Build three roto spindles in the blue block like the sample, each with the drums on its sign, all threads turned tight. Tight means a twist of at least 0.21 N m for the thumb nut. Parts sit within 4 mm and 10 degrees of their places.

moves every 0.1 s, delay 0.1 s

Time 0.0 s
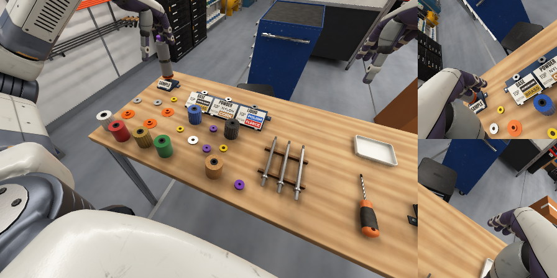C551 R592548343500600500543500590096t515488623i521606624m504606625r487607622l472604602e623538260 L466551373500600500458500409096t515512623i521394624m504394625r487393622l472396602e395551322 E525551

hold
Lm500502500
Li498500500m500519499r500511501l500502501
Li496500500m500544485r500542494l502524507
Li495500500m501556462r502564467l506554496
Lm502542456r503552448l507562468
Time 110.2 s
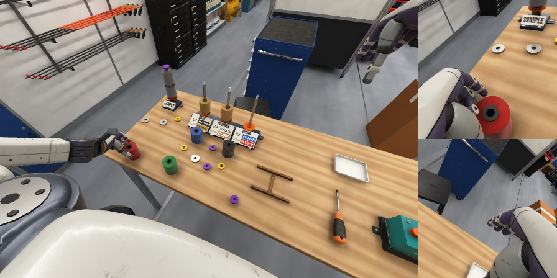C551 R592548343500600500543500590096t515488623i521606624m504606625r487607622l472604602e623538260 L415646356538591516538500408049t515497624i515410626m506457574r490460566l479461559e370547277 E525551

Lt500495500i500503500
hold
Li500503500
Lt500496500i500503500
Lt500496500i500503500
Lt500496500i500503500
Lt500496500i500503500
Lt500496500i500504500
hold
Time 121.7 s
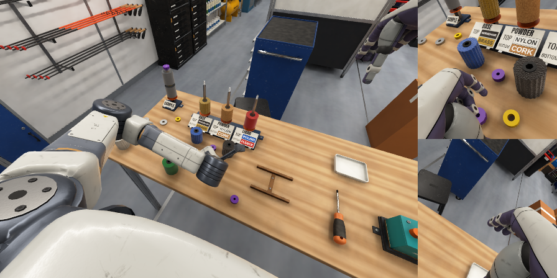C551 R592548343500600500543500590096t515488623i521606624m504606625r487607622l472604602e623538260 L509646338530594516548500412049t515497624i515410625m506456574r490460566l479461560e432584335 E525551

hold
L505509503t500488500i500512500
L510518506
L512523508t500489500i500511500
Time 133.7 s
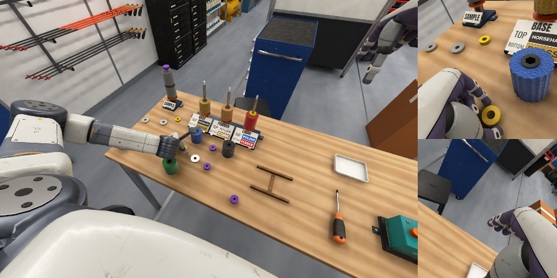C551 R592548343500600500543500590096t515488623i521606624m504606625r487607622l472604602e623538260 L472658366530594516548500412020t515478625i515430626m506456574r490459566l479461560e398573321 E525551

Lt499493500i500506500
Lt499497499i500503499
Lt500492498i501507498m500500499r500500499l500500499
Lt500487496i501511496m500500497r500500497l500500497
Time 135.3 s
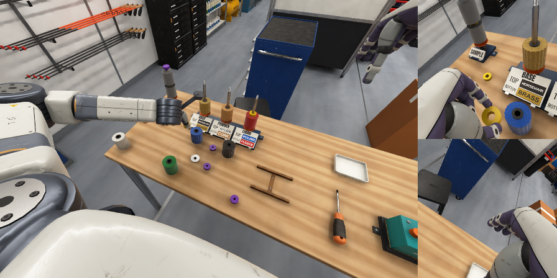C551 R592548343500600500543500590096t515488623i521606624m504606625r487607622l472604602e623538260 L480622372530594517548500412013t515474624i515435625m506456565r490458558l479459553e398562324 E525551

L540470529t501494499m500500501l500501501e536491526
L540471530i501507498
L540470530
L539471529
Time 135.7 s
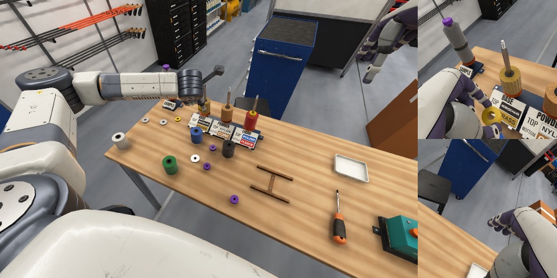C551 R592548343500600500543500590096t515488623i521606624m504606625r487607622l472604602e623538260 L496609384530594516548500412014t516473624i515434626m506456565r490458558l478459553e413559334 E525551

L538471529
L536475527e538490513
L531480522e535490510
L521488514t500493499e524493506
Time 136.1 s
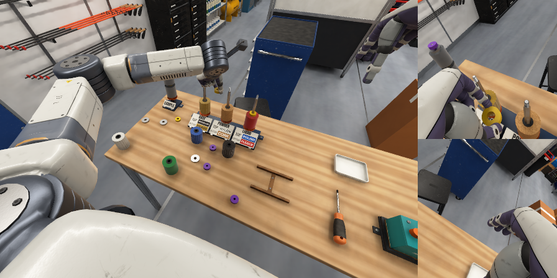C551 R592548343500600500543500590096t515488623i521606624m504606625r487607622l472604602e623538260 L512597396530594516548500412014t516474624i515435625m506456565r490458558l478460553e430556341 E525551

L510495507
L503499503
hold
hold
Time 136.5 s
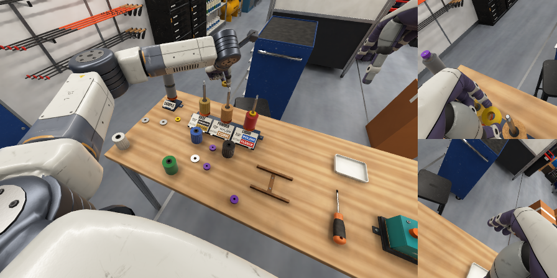C551 R592548343500600500543500590096t515488623i521606624m504606625r487607622l472604602e623538260 L518594400530594516548500412014t515474625i515435625m506456565r490458558l478460553e437554343 E525551

hold
L504503502
L508505504
L511508506
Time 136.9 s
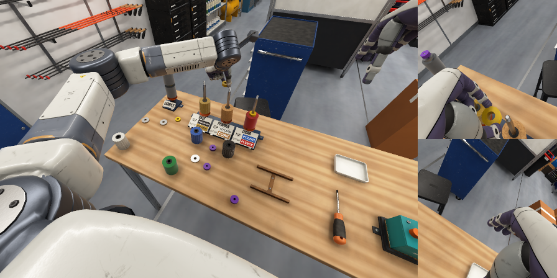C551 R592548343500600500543500590096t515488623i521606624m504606625r487607622l472604602e623538260 L519594401530594516548500412014t515474625i515435625m506456565r490458558l478460553e438554343 E525551

L512509506
L509510504
L504512502
L500518501
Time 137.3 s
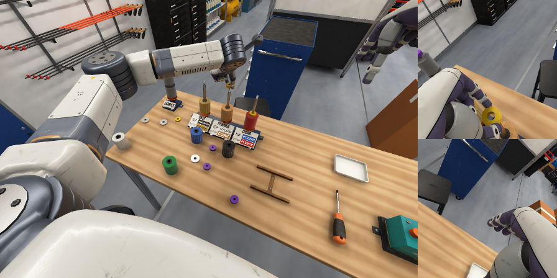C551 R592548343500600500543500590096t515488623i521606624m504606625r487607622l472604602e623538260 L523598403530594516548500412014t515474625i515435625m506456565r490458558l478460553e442556344 E525551

L499527500
L500538500500500499500e501515499
L500545500e503517499
L500543500e502518498
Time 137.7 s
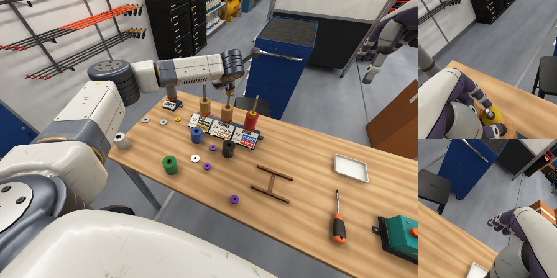C551 R592548343500600500543500590096t515488623i521606624m504606625r487607622l472604602e623538260 L523609403530594516548500412014t515474625i515435625m506456565r490458558l478460553e443561344 E525551

L500535500e503516498
L500522500500500500500
L500511499
hold
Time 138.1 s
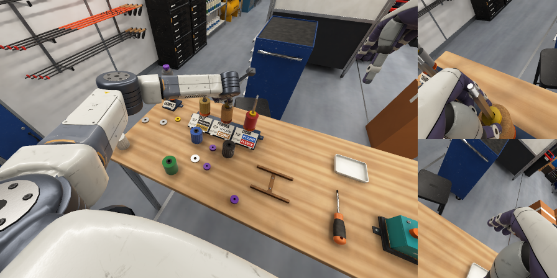C551 R592548343500600500543500590096t515488623i521606624m504606625r487607622l472604602e623538260 L523624403530594516548500412014t515474625i515435625m506456565r490458558l478460553e444567343 E525551

hold
hold
Lt501497499i501503499
Lt500501500i500501500
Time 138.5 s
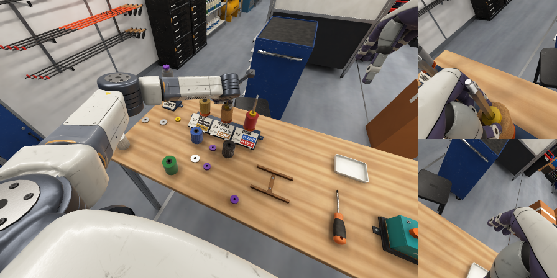C551 R592548343500600500543500590096t515488623i521606624m504606625r487607622l472604602e623538260 L523625403530594516548500412014t515474625i515434625m506456565r490458558l478460553e444568343 E525551

L500500500t500502500i500498500
Lt500504500i500496500
Lt500509500i500490500m500500502r500500502l500500502
Lt500508500m500502504r500501505l500500503
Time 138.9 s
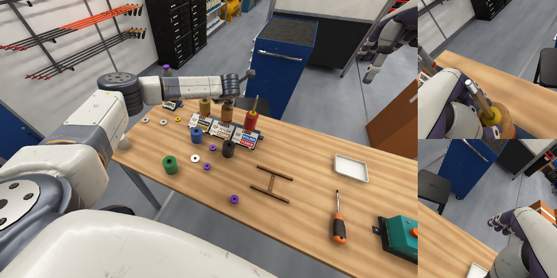C551 R592548343500600500543500590096t515488623i521606624m504606625r487607622l472604602e623538260 L523625403530594516548500412016t515475625i515433625m506456566r490458558l478460553e444568343 E525551

Lt500505500i500494500m500500506l500500503
Lt500501500m500500506r500501504
Lr500501503l500500502
Lr500500502
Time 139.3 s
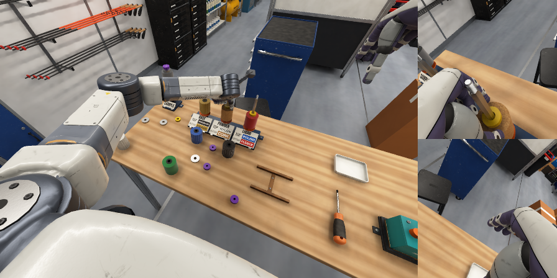C551 R592548343500600500543500590096t515488623i521606624m504606625r487607622l472604602e623538260 L523625403530594516548500412028t515483625i515424625m506456571r490459563l478460556e444568343 E525551

Lm500500501r500500502
L499499500r500500501l501500501
L496494498
L490488494
L484484487l500501501
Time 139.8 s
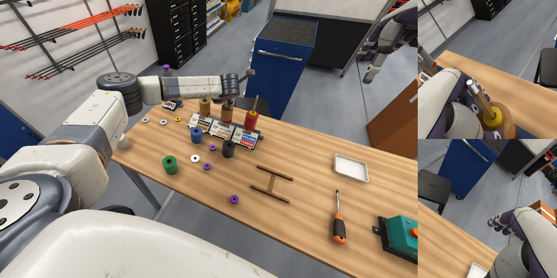C551 R592548343500600500543500590096t515488623i521606624m504606625r487607622l472604602e623538260 L523624403530594516548500412028t515483625i515424625m506456574r490459566l478460558e443567342 E525551

L479484479
L476489473e471493495
L472498470e466495492
L467507480e467499490
